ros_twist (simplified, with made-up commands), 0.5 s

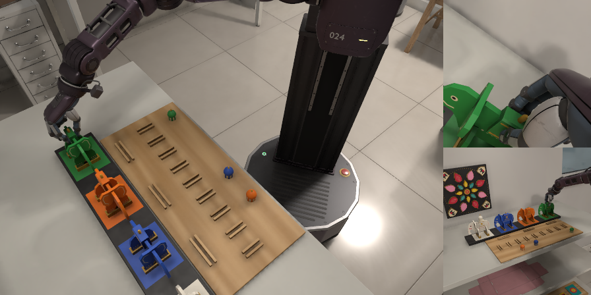R 499 -609 892, 9 8 -99, 78 -62 2, 12, tips 13 25 104, 20 48 106, 6 50 105, -9 36 47, -19 35 43. Base. Camera 909 -85 1536, -59 -19 -79, -29 96 -1

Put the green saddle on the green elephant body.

twist: {linear: {x: -0.001, y: -0.001, z: -0.012}, angular: {x: 0.00, y: 0.00, z: 0.00}}
gripper: {position: 0.000}
thumb: {thumb_x: 0.000, thumb_y: 0.000, thumb_z: 0.000}
index: {index_x: 0.000, index_y: 0.000, index_z: 0.000}
middle: {middle_x: 0.000, middle_y: 0.000, middle_z: 0.000}
ring: {ring_x: 0.000, ring_y: 0.000, ring_z: 0.000}
little: {little_x: 0.000, little_y: 0.000, little_z: 0.000}
cmd_vel: {linear: {x: 0.000, y: 0.000}, angular: {z: 0.000}}
